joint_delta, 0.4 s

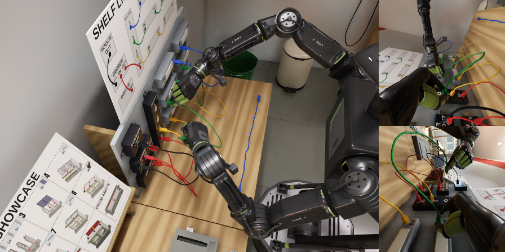R joints 115 23 -132 71 26 24 37, 673 -28 202, 72 29 -63, -16 95 25, 11, tips 17 29 124, 15 66 125, 7 44 64, -10 42 57, -22 41 52. L joints 51 18 -4 101 65 -90 -63, 571 138 231, 66 -21 -72, 0 96 -28, 1, tips 15 -35 124, 16 -57 125, 7 -45 62, -10 -43 55, -22 -42 50. Torso joints 347. Base. Camera 365 675 1066, 20 -56 -80, -96 -28 -5

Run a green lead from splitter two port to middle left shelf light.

R507506500514500495501503t498497501i499503500m500497507r500499507l500499506 L500500500500500500500499t502486495i502513495m500500500r500500500l500500500 B500500500
